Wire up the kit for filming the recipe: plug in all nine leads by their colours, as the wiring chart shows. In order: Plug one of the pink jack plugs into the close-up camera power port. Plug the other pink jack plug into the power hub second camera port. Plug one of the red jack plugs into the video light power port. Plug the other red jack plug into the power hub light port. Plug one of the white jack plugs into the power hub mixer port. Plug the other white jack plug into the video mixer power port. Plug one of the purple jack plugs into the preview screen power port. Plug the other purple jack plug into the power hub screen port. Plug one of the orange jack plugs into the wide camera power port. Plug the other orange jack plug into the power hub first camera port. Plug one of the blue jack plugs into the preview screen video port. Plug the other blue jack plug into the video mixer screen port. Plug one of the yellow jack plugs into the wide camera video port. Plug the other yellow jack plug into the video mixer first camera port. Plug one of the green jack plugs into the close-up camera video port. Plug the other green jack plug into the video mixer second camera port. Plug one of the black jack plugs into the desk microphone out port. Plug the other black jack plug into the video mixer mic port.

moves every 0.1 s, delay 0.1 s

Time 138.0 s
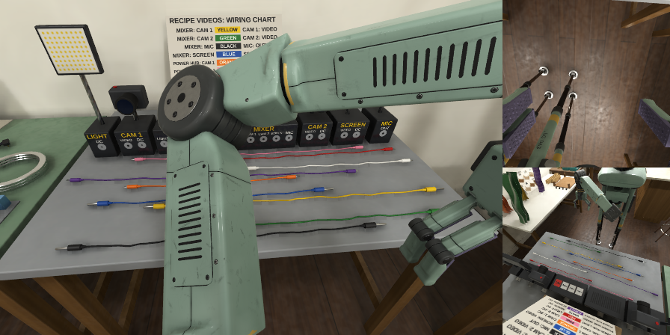C539 R563568287500600500599500514120e486539321 E492538

hold
B504500499
B514500498
B529501495
B543501493
B554501491
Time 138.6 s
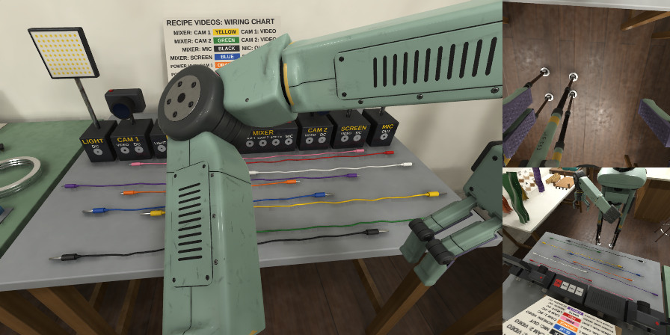C538 R563568287500600500599500514120e486539322 E492538

B558501491
B562501490
B561501490
B556501491
B545501492
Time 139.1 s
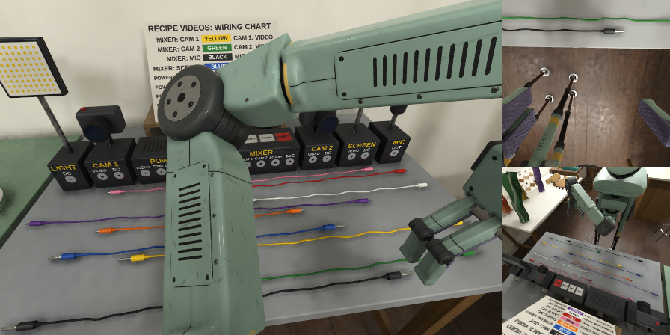C539 R563568287500600500599500514120e486539318 E492538

B535500494
B521500496
hold
hold
hold
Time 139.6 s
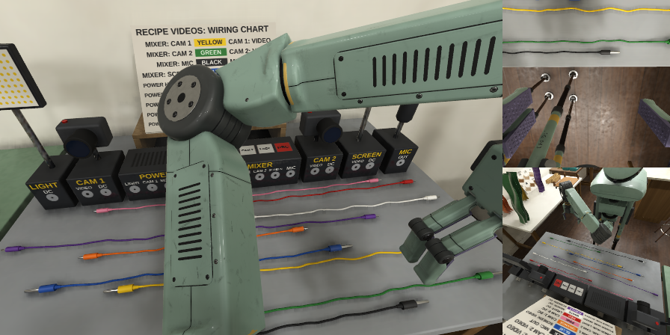C539 R563568287500600500599500514120e486539321 E492538

hold
hold
hold
hold
E503503
E516514
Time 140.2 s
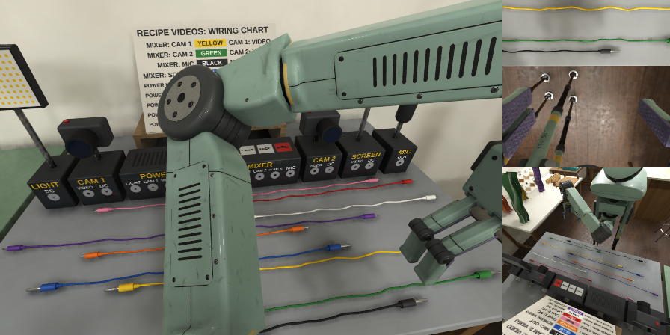C539 R563568287500600500599500514120e486539321 E492539

E531527
E536532
E526524
hold
hold
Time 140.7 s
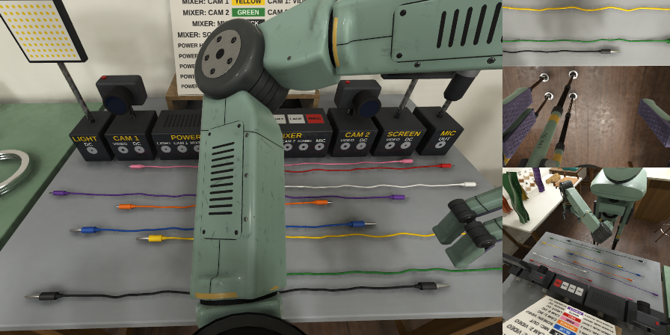C546 R570565279500600500600500501120e498536323 E499545

hold
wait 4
R500501499499501500500
R502502497498502500500e500500500
R503503494496503500500e500498499
R504504490494505500500e499498499
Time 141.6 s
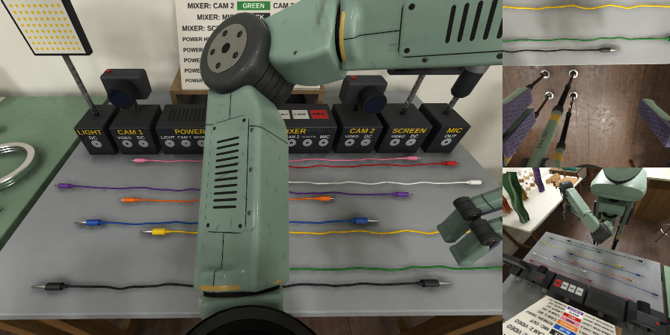C546 R571566278500600499600500498120e499536323 E500546

R505505487492507499500e499499499
R507506484490508499500e499500500
R509506482488509498500e500500500
R511506479486511497500e499499500
R513505477484511496500e498498499
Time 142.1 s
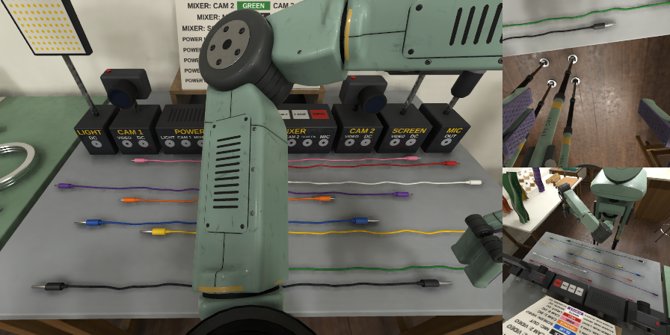C546 R575568271500599483599497486120e499535323 E500546

R515504475482511494500e498499499
R517502475481510492500e497500500
R521499475480509490500e497500500
R525497477479507487500e497499499
R529495480479505485500e496499500
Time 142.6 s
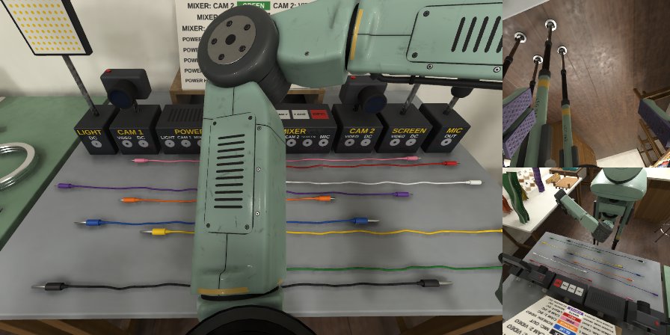C546 R583570257505588452593479470120e499534322 E500546

R534492485480502483500e496499500
R539490492481498480500e495499499
R544490501482494478500e494499499
R550490513485489476500e494499499
R552492525489485476500e495499499
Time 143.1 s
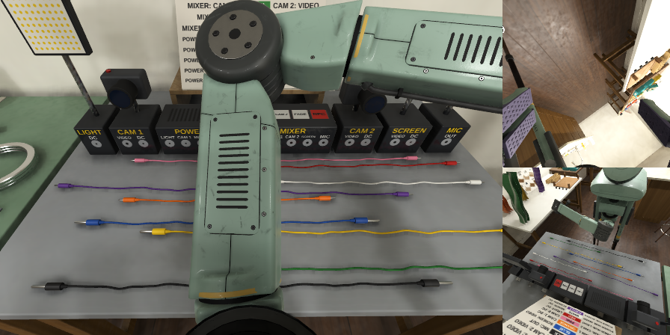C546 R605566252532557424577438486120e498533321 E500546

R554495539493480477500e494498499
R553498554495474479500e493498499
R548498569495468483500e490499499
R538494576491464490500e487500499
R527489578484462496500e485502500
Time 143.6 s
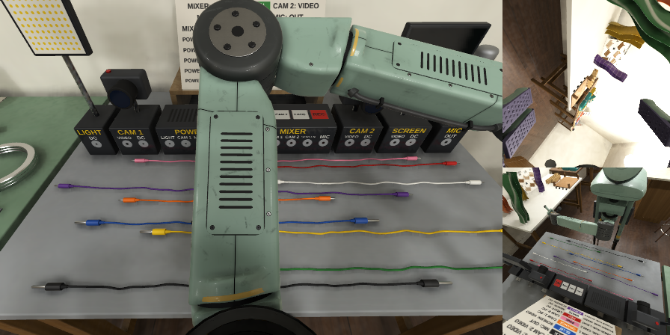C546 R630564273573531440551416518120e496533321 E500546

R515488576477463501500e483503500
R504490572472465503500e482505501
R496495568468466505500
R492499563464466507500e485507502
R492496554457467506500e491508503
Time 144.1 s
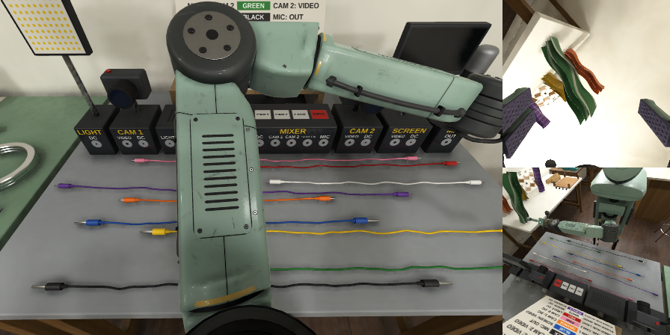C546 R637559312597519487522437575120e488534321 E500546

R495490539448468505500e498509505
R499482522441469503500e506509506
R501480505440473501500e511508506
R501484496443476501500e513506505
R499492495447477503500e515505505
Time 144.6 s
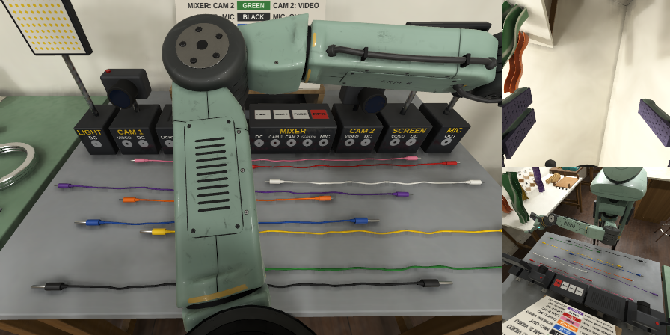C546 R635552329592535517470535589120e489538324 E500546

R496502499450475505500e516506505
R495512505457475507500e517507505
R494520510461474508500e518508505
R492525513464472510500e518509505
R490528514468471511500e519509505
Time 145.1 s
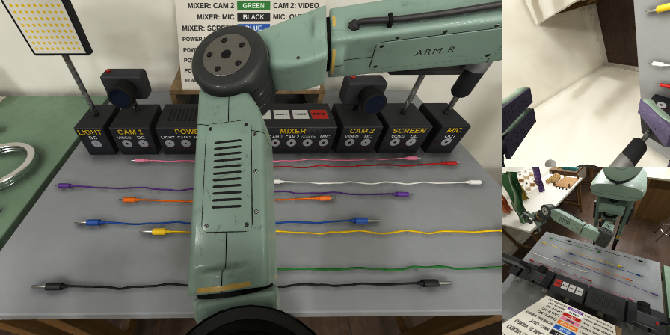C546 R633555331580558518440577520120e496541326 E500546

R489529512471471511500e519509504
R488528510474472511500e518508503
R486526508476472511500e518508502
R485525505478472512500e517507502
R485523502481473512500e517507501
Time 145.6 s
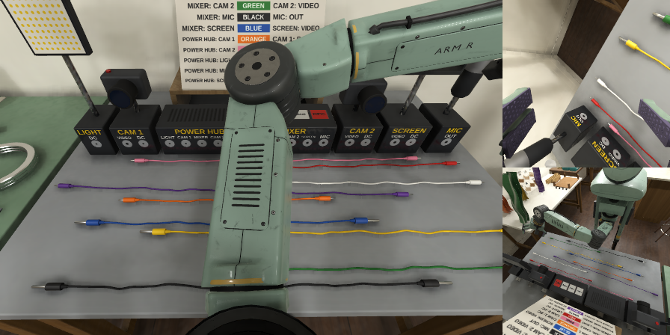C546 R626572337553583516437552442120e507547328 E500546

R486520501483474512500e516505500
R486518500485476511500e515508501
R486515499487478511500e514508501
R486514499489479511500e513506500
R487512498491480511500e512504499
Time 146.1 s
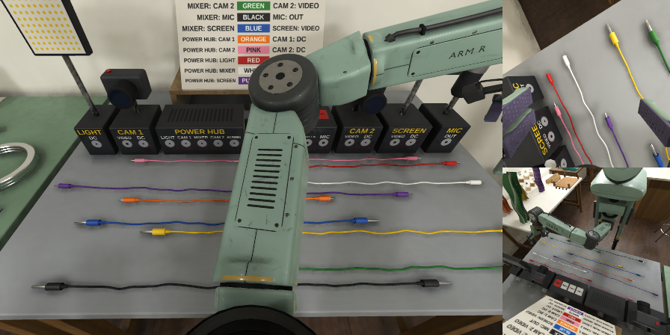C546 R619581337531595509461522410120e514550329 E500546

R489510497493482510500e511504499
R490508496494485509500e510504499
R491507497495487508500e508504499
R492505498496489506500e507504500
R493504498497491506500
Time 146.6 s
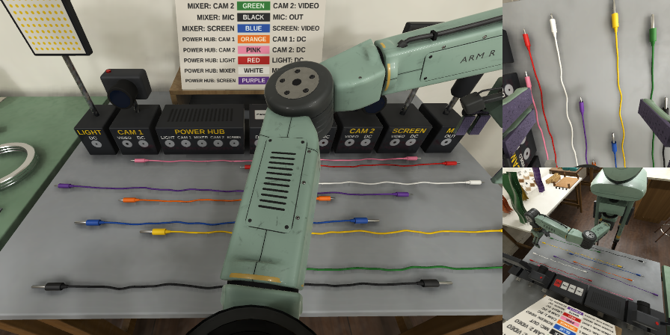C546 R612586335511599503491504400120e520553328 E500546

R495503499497493505500
R497503499498495503500
R498502499499497502500
hold
hold
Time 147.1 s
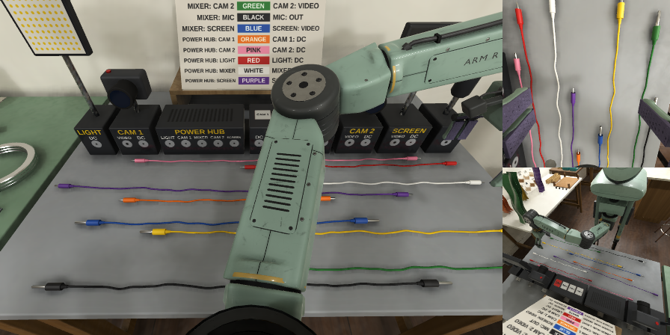C546 R610588335505600500501500400120e521553328 E500546

hold
R501504507501500500488
R503508514503500500476
R505510517503500500500
R505509518503500500468
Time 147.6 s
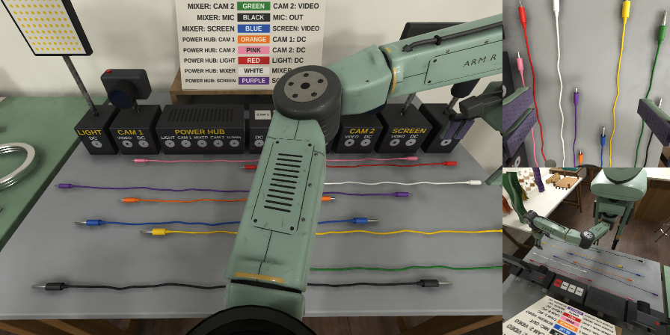C546 R611590339505600502501502400113e522554328 E500546

R504509518503500500500
R504510517504500500472
R504510517504500500500
R504509516503500499478
R504509517503500499500
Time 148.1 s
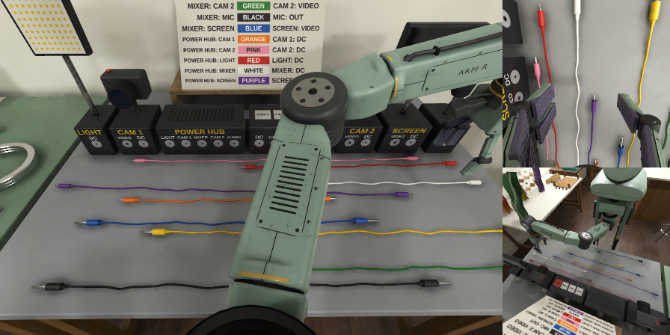C546 R613594347504600507501507400073e524556328 E500546

R504510517503500500483
R505510517504500500500
R505509517504500500480
R504509518504500500500e505502499
R504510517503500500483e504500498
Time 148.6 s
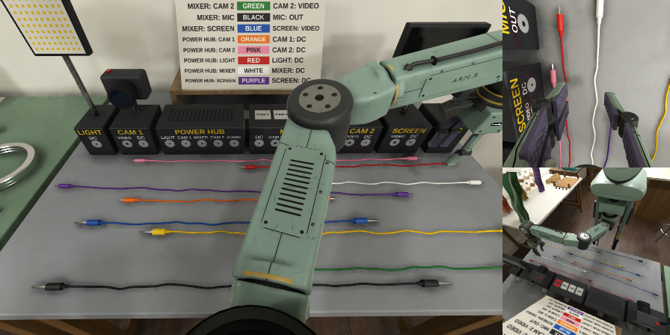C546 R616599356505599513501513401042e527559328 E500546

R505510519503500500500
R505512522504500500485
R506516527504500500500
R506519530504500500500
R504513521
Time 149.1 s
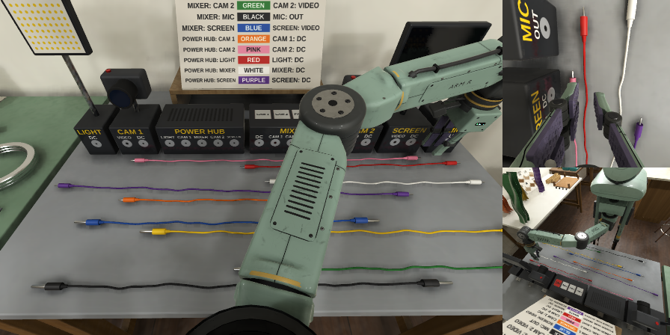C546 R618606368504598519501519402019e532561327 E500546

hold
R500499500501500499500
hold
hold
R492510504496500500500
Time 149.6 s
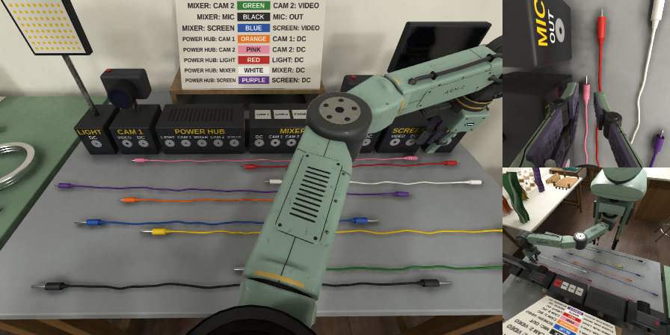C546 R619609373505598521501521402019e533563327 E500546

R485519507492500500500
R486524508492500500500
R493520504495500500500
R497518502e498508502
R499517502e497505501
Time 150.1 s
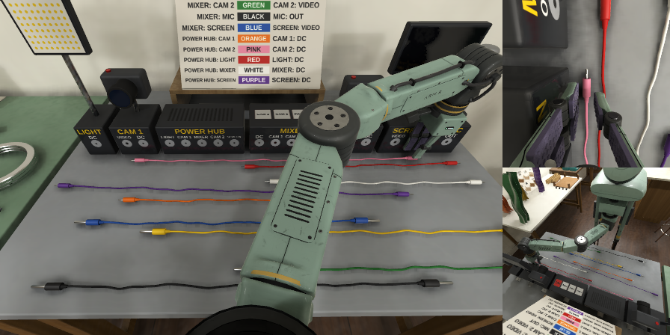C546 R614618375505599511501511401019e531569329 E500546

R500511502
hold
hold
R500499499500500500481
hold
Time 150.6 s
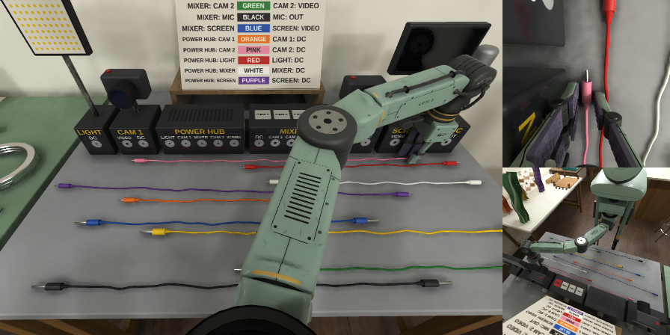C546 R614622376505599511501511401019e531570329 E500546

R500500500
hold
hold
hold
hold
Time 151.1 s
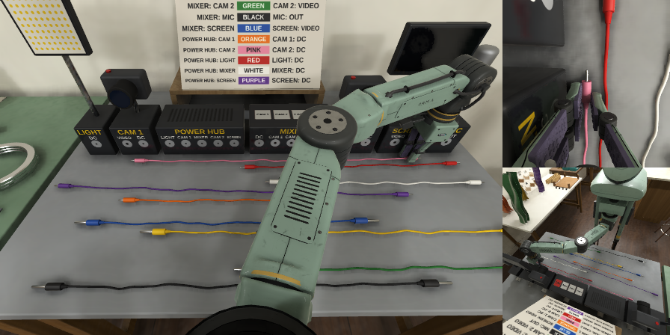C546 R614622376505599511501511401010e531570329 E500546

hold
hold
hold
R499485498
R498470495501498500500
